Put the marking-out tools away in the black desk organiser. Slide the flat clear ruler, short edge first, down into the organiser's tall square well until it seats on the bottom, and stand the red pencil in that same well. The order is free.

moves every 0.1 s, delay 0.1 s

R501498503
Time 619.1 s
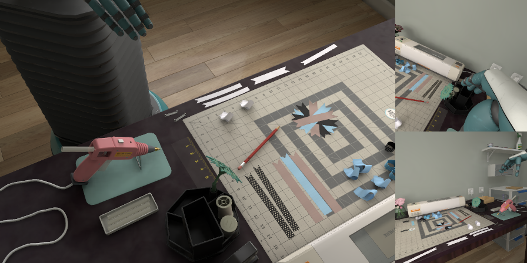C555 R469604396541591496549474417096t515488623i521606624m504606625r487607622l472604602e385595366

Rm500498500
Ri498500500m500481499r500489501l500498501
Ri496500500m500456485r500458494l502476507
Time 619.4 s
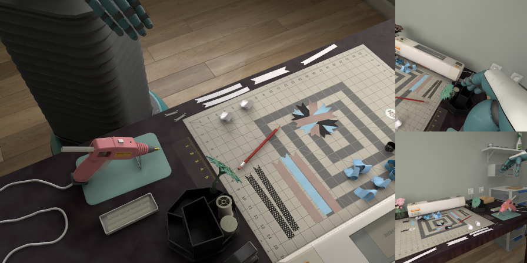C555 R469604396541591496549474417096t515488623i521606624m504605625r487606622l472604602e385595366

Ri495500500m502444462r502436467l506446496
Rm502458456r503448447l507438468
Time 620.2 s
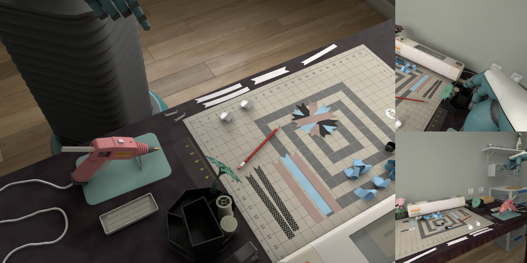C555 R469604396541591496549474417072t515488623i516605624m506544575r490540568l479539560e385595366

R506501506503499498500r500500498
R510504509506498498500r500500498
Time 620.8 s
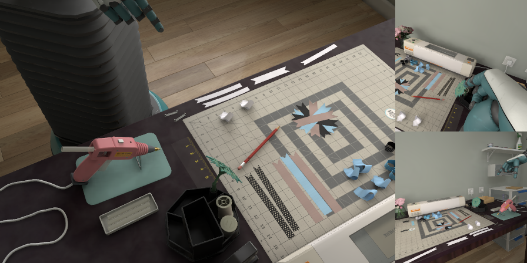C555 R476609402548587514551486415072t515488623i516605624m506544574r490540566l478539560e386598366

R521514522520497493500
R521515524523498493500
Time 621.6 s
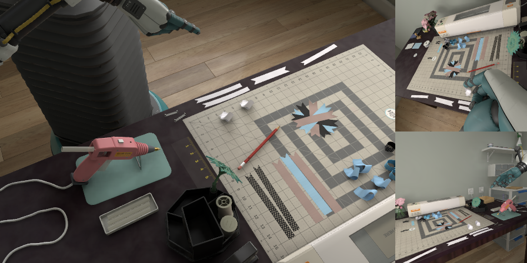C555 R492621422563541566553540425072t515488623i516605624m506544574r490540566l478539560e384613370

R511515514537507495500
R508515509538508495500
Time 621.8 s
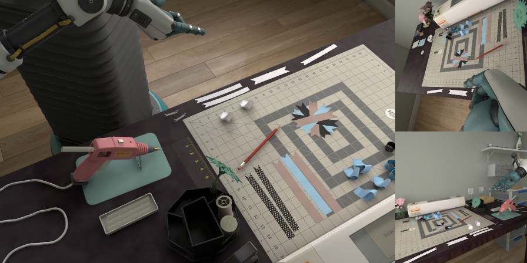C555 R494623424566526570552552432072t515488623i516605624m506544574r490540566l478539560e383616371

R505515504539510495500
R502516499539511496500
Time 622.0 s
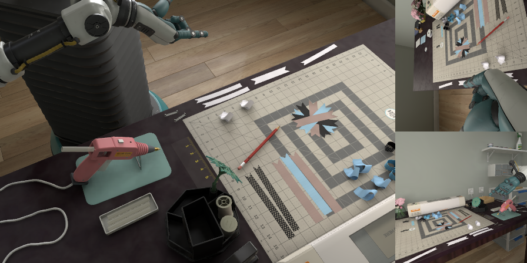C555 R495625425571504570550567446072t515488623i516605624m506544574r490540566l478539560e380620373

R499517495538512496500
R495518490537512496500
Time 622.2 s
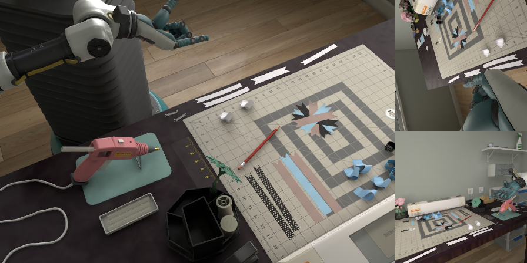C555 R496628424576484563548579462072t515488623i516605624m506544574r490540566l478539560e376624375

R491519487535513496500
R488521483534514496500
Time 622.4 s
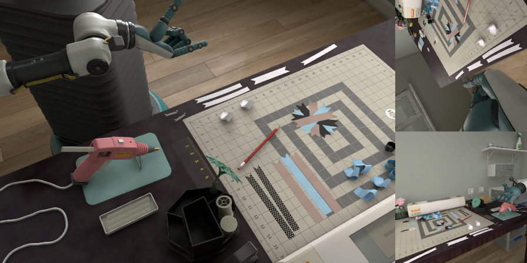C555 R494632420581464545548586483072t515488623i516605624m506544574r490540566l478539560e370628379

R485521483532514496500
R482521481529513496500
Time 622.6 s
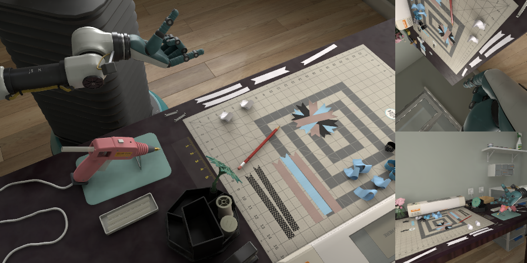C555 R492637415584453527549587499072t515488623i516605624m506544574r490540566l478539560e365631383

R479520481527513496500
R477519482524512496500
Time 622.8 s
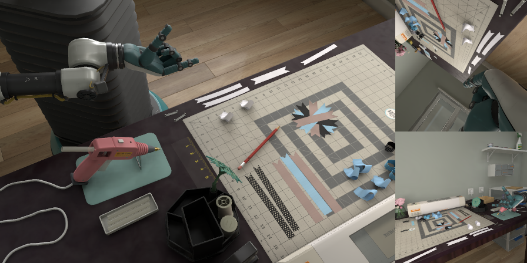C555 R487641411584447510552585511072t515488623i516605624m506544574r490540566l478539560e360631386

R477519482521512496500
R477517484518511496500
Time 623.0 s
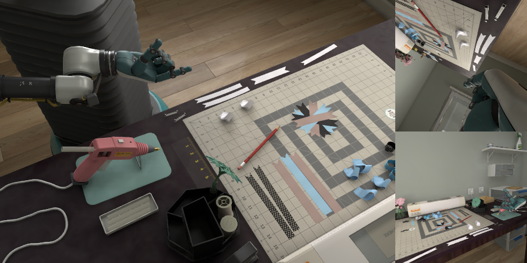C555 R484644407583445498555582518072t515488623i516605624m506544574r490540566l478539560e358631387

R478515486516510497500
R480513488513509497500
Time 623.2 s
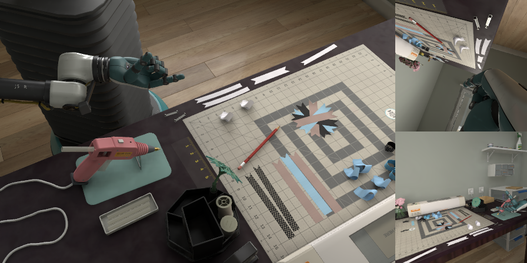C555 R479648403581444484558578523072t515488623i516605624m506544574r490540566l478539560e355631389

R483510490511507497500
R486507493508506497500
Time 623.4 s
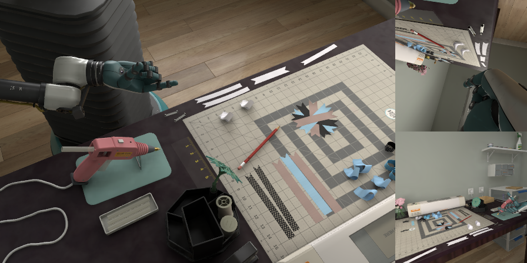C555 R474651400579444475561574527072t515488623i516605624m506544574r490540566l478539560e352631391

R490505495506504498500
R494503498503503499500
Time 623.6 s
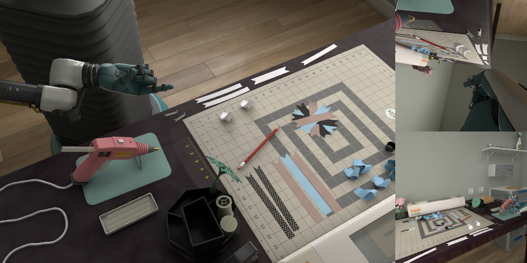C555 R472652398577444468564572529072t515488623i516605624m506544574r490540566l478539560e350630392

hold
R500500500
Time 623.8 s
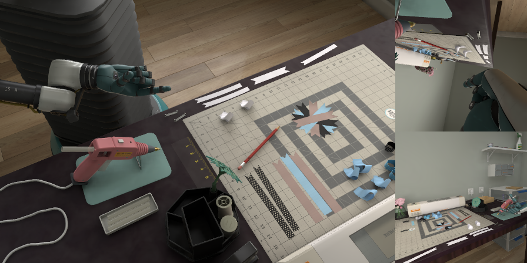C555 R470653398576444466565571529072t515488623i516605624m506544574r490540566l478539560e349631394

hold
R501499501
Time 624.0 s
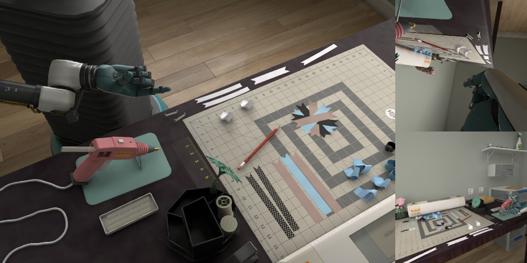C555 R470653397576444466565571529072t515488623i516605624m506544574r490540566l478539560e349630394

hold
R501498501501500500500t500509501i499491501
R501498499504501501500t500512501i499489501
R502497497507503502500t500513501i500487501
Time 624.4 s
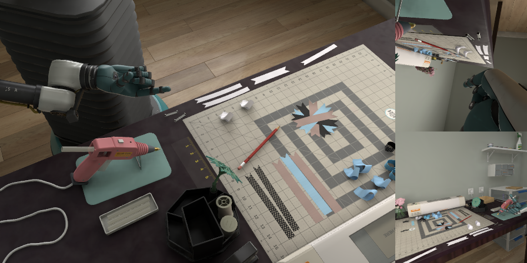C555 R470653397576444466565571529069t515490624i515603624m506544574r490540566l478539560e349630394

R503497495509505502500t500510497i500487491
R504496493512506502500t500511491i500487486
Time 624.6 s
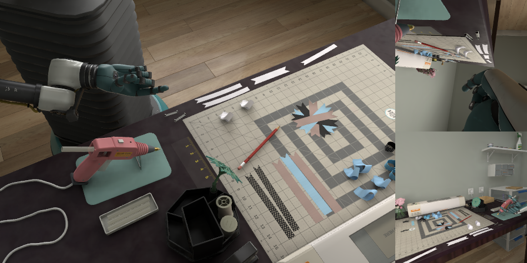C555 R471653397576447462564570531055t515499624i515594625m506544574r490540566l478539560e348630394

R504496491515506502500t500512486i500492489
R505496490517507502500t500510496i500498503m500500499l501500499
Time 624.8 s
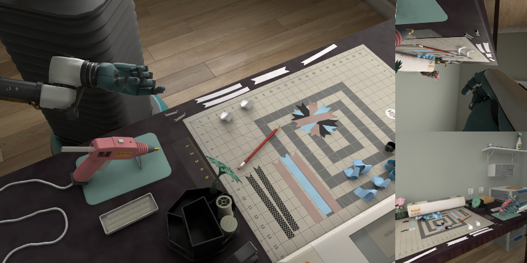C555 R471652394575453453565568535039t515508619i515582615m506544574r490540566l478539560e348633396

R505497487520508502500t499500497i500500498m501500500l501500500
R505498486522508502500t500501497i500499499
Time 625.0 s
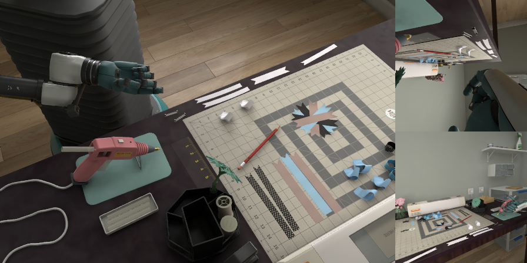C555 R472652391573461444566564540033t515514615i515582617m506544574r490540566l479539559e348635399

R504499485524508501500t500508493i501491495m500500499r500500498l500500499
R504501484524509501500t501516493i502485496m500500497r500500497l500500497
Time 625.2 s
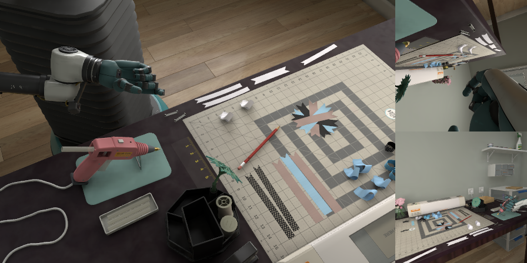C555 R473652388571469437567559545034t515513614i515580614m507544574r490540566l479539559e348636400

R505503483524509501500t500499499i500501499m499500500r500500501l500500501
R507504484524509500500t500498501i500501499m500500499r501500500l501500500
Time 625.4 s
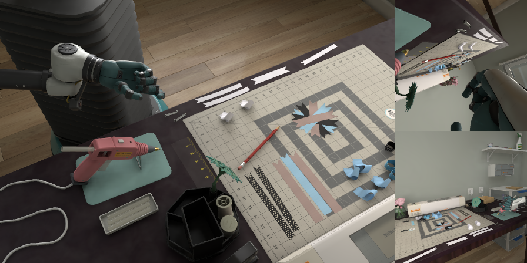C555 R473653384567481428569552550022t515521610i516573612m506544573r490540564l479539558e348639402

R509505484524509500500t500490500i499509498m500500502r500500502l500500502
R511508484525509500500i500504498
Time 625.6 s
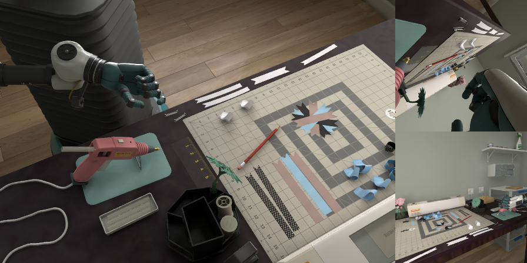C555 R474654381562493422572543554025t515519610i516575612m506544573r490540565l479539559e350644406

R515509485525509501500
R519511486526509501500
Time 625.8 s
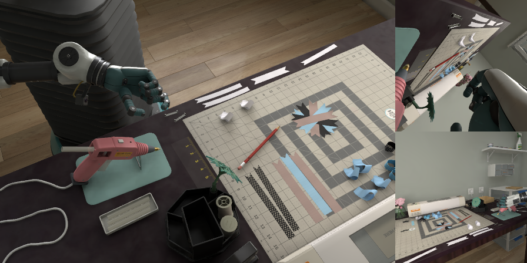C555 R476657377558507419576533556030t515515609i516578610m506544574r490540566l479539559e353647407

R523513489526509502500
R525515492526508503500
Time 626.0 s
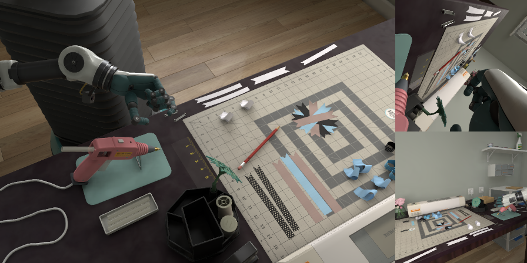C555 R479660374552522418579524557032t516514609i516579610m506544574r490540566l478539560e359651407

R526518495525507504500
R523520498524505505500
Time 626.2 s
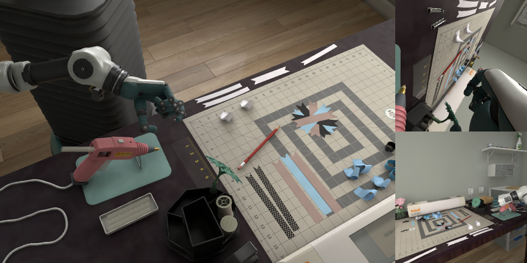C555 R484664372547538420582515555032t516514609i516579610m506544574r490540566l478539560e367656408

R519522500522505505500
R513522501519505505500
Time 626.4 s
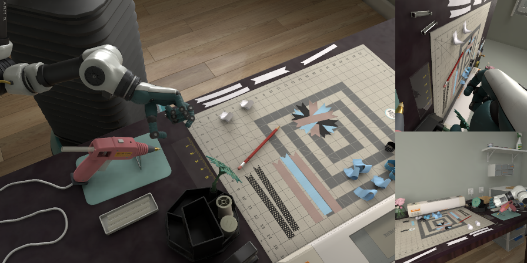C555 R489669371542553426584508554032t516514609i516579610m506544574r490540566l478539560e375659409

R508522502516504504500
R504522502513503504500
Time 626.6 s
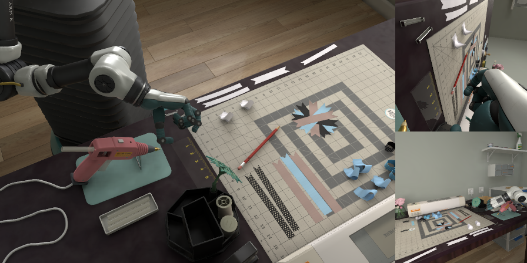C555 R492674371538564433585504552032t516514609i516579610m506544574r490540566l478539560e380661409

R502520502510503503500
R500516502507502502500
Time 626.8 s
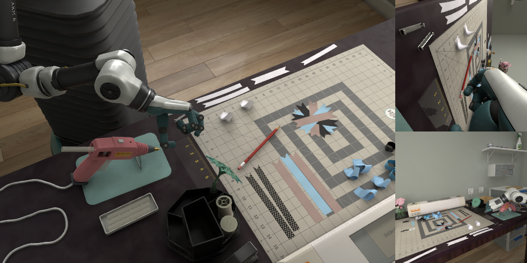C555 R493680372533573440587501550032t516514609i516579610m506544574r490540566l478539560e383662410

R499510502505501502500
R499505501
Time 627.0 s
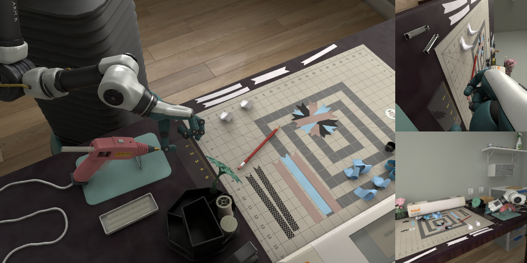C555 R493684372532576443587500549032t516514609i516579610m506544574r490540566l478539560e384662410

hold
hold
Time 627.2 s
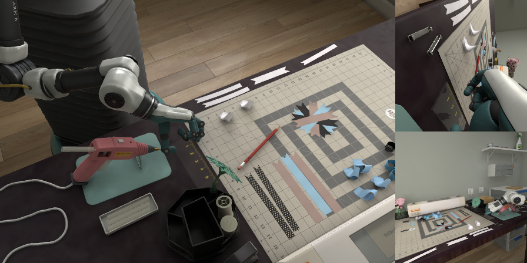C555 R492685372531577444588500548032t516514609i516579610m506544574r490540566l478539560e384662410

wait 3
R500497502
hold
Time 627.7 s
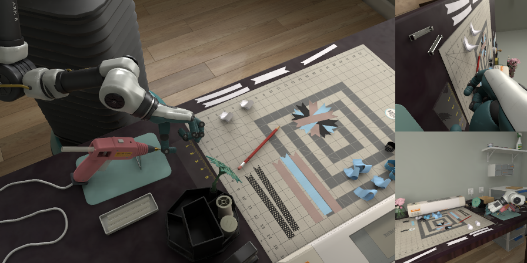C555 R492685372531577444587500548032t516514609i516579610m506544574r490540566l478539560e384662410

hold
hold
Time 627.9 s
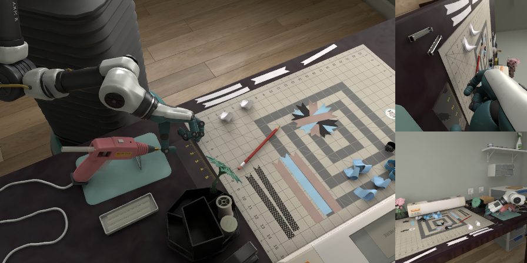C555 R492685373531577444587500548032t516514609i516579610m506544574r490540566l478539560e384662410

hold
R499501502
R499503503
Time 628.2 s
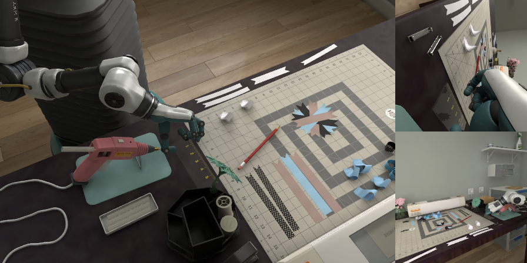C555 R492685373531577444587500548032t516514609i516579610m506544574r490540566l478539560e384662411

R498504503
R498503502
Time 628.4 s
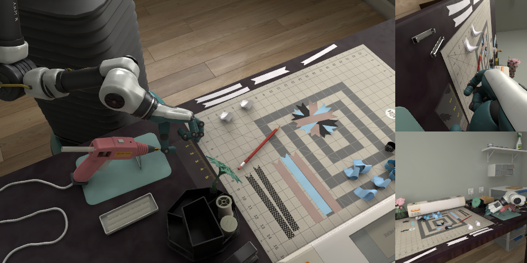C555 R492686373531577444587500548032t516514609i516579610m506544574r490540566l478539560e384662411

R499504502
R500504502
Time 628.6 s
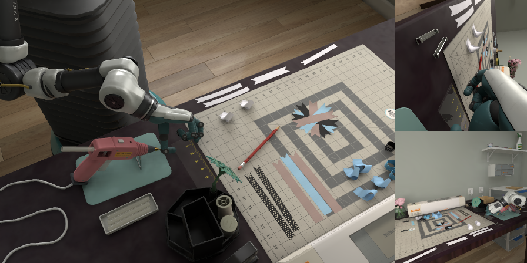C555 R492687373531577444587500548032t516514609i516579610m506544574r490540566l478539560e383662412

R500504501
R499504501
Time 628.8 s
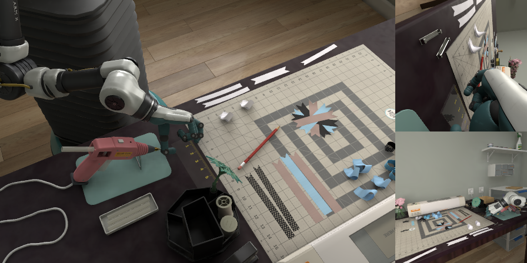C555 R492688373531577444587500548032t516514609i516579610m506544574r490540566l478539560e383663412

R499505501
R500505501
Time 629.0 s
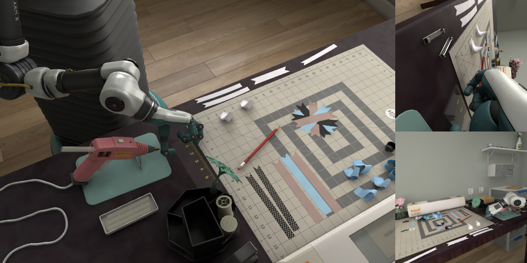C555 R492689373531577444587500548032t516514609i516579610m506544574r490540566l478539560e383663413

R500504501
R500498501i500501500
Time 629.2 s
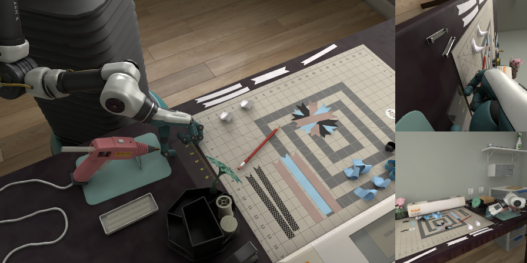C555 R492690373531577444587500548032t515514608i515579609m506544574r490540566l478539560e383663413

hold
hold
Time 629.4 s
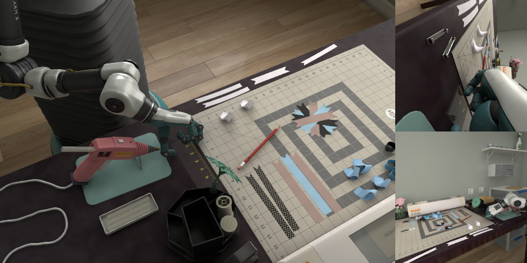C555 R492690373531577444588500548033t515514608i515579610m506544574r490540566l478539560e383663413

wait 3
R500501501t501505498i501495498
R500503501
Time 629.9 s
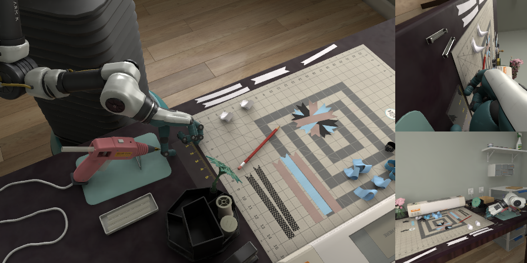C555 R492690373531577444587500548033t515514609i515580609m506544574r490540566l478539560e383663413

Rt501505498
Ri500498500
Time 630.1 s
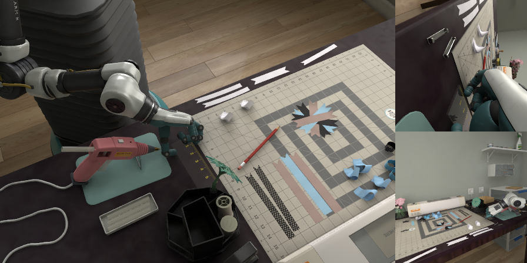C555 R492690373531577444587500548028t515517607i516576608m506544574r490540566l478539560e383663414

Rt501504499i500496499r500500499l500500499
Rt501507498i501493498m500500497r500500497l501500497
Rt501509498i501490497
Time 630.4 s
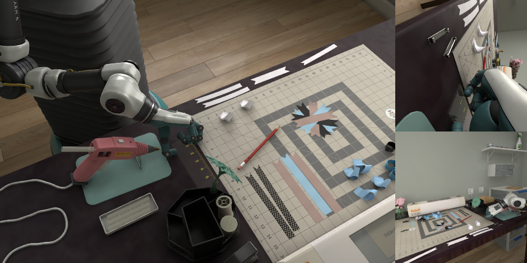C555 R492690373531577444587500549028t515517607i516577608m506544574r490540566l478539559e383663414

Rm500500497r500500497
R500498501m500500497r500500497l501501497
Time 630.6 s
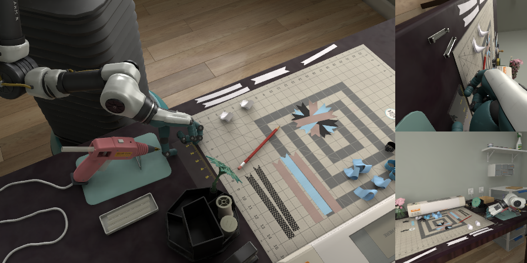C555 R492690373531577444587500549027t515518607i516577608m506544571r490540563l479539557e383663414

R499494501m500500497
R499489504m500500497r500500497
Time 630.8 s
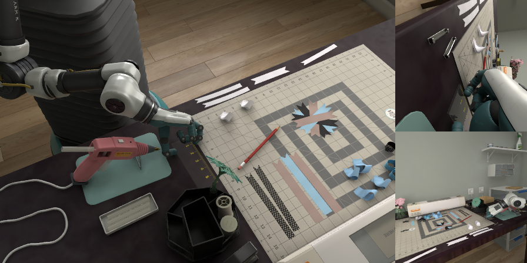C555 R492690373531577444587500548027t515518607i516577608m506544570r490540562l479540555e383663414

R499485507m500500497r500500497l500500498
R498482509
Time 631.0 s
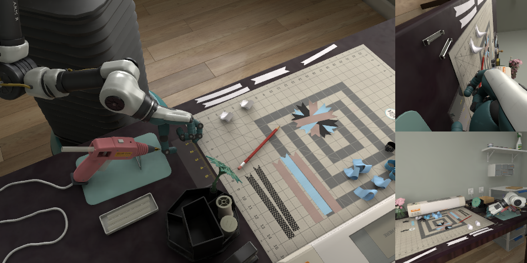C555 R492688374531577444587500549027t516518607i516577608m506544568r490540560l479540554e383663413

R498480510m500500497r500501497l500500498
R498480509
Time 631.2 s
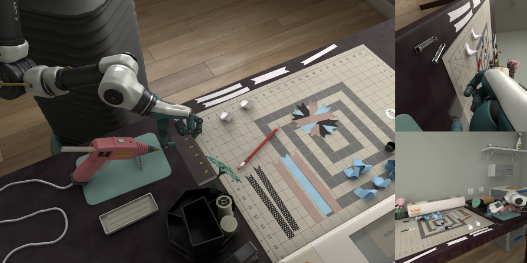C555 R491683376531577444587500548027t516518607i516577608m506544566r490540558l479540553e383663413

R499482508m500500497l500501499
R499488505
